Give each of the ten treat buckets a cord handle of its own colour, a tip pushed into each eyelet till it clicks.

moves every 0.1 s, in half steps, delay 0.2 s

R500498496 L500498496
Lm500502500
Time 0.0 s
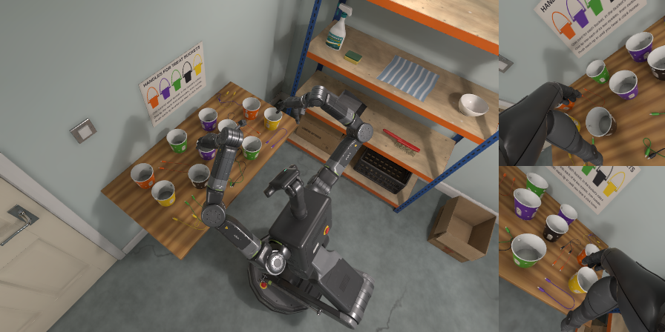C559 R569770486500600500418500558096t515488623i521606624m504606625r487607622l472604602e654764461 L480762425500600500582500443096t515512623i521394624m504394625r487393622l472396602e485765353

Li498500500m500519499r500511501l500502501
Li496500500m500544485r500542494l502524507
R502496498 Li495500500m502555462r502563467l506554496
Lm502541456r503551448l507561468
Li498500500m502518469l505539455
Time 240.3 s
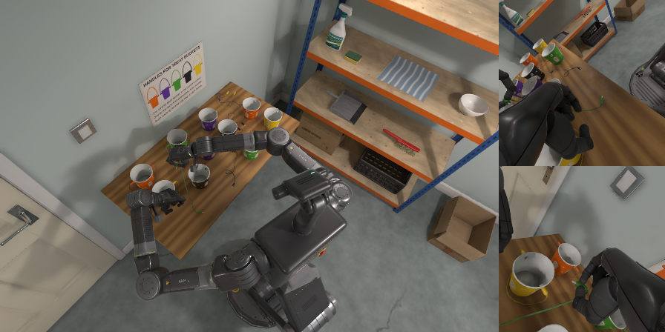C559 R438786419481598503403481513000t518535607i519554609m507545562r490543556l478542550e549742425 L442800372504600496422500437012t517472607i518434607m506457574r490460566l479462559e437773291

R510514508500494498500 L561512547
R506506504 L545510531
L530506521
L514502510
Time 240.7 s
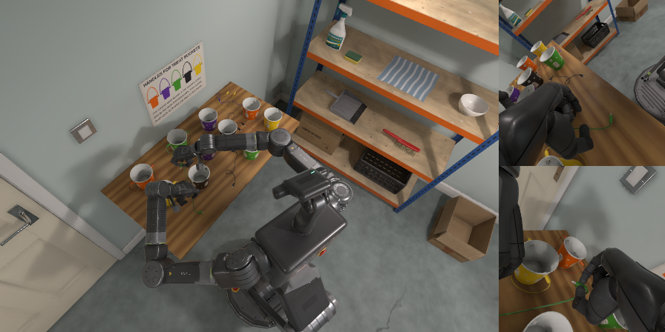C559 R441792423483598501402483506000t518535607i519554608m507545562r490543556l478542550e551747427 L456803384504600495422500437012t517472607i518434607m506457574r490460566l479462559e439778302

hold
hold
hold
L504498500500500502500
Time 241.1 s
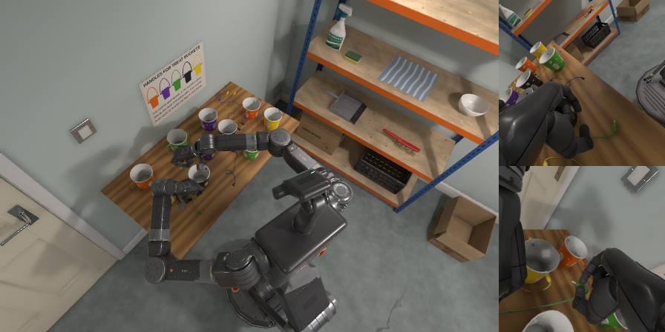C559 R441793423483598501402483506000t518535607i519554608m507545562r490543556l478542550e551747427 L459804386504600496422500437012t517472607i518434607m506457574r490460566l479462559e440779303

hold
hold
hold
hold
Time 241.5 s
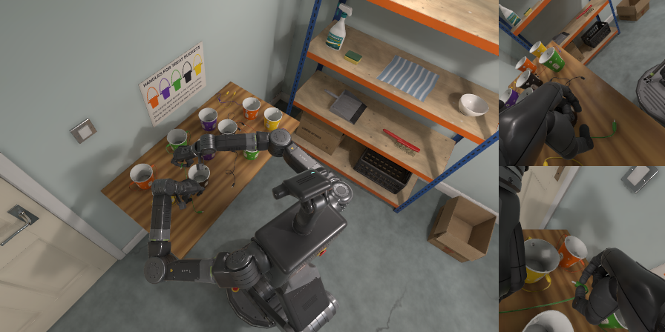C559 R441793423483598501402483506000t518535607i519554608m507545562r490543556l478542550e551747427 L459804386503600496422500437012t517472607i518434607m506457574r490460566l479462559e440779303

hold
hold
hold
hold
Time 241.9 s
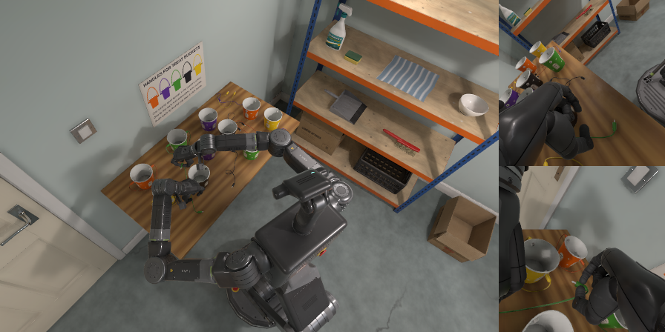C559 R441793423483598501402483506000t518535607i519554608m507545562r490543556l478542550e551747427 L459804386503600496422500437012t517472607i518434607m506457574r490460566l479462559e440779303

hold
hold
hold
hold
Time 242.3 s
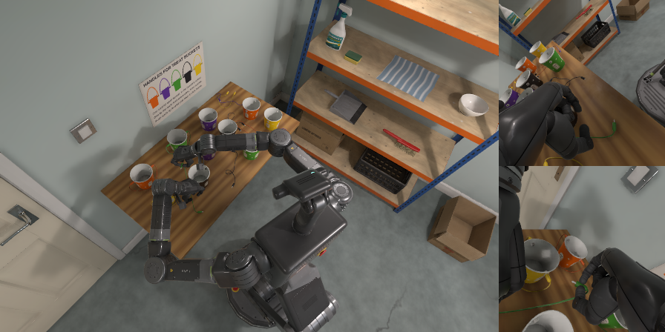C559 R441793423483598501402483506000t518535607i519554608m507545562r490543556l478542550e551747427 L459804386503600496422500437012t517472607i518434607m506457574r490460566l479462559e440779303

hold
hold
hold
hold
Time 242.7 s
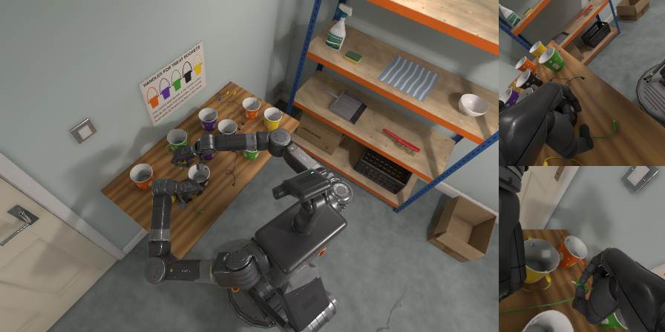C559 R441793423483598501402483506000t518535607i519554608m507545562r490543556l478542550e551747427 L459804386503600496422500437012t517472607i518434607m506457574r490460566l479462559e440779303

hold
hold
hold
hold
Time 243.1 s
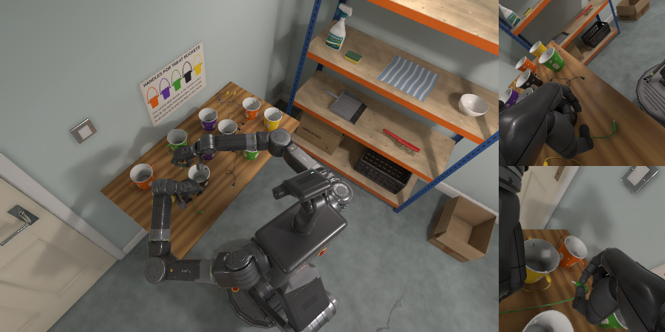C559 R441793423483598501402483506000t518535607i519554608m507545562r490543556l478542550e551747427 L459804386503600496422500437012t517472607i518434607m506457574r490460566l479462559e440779303

hold
hold
hold
hold
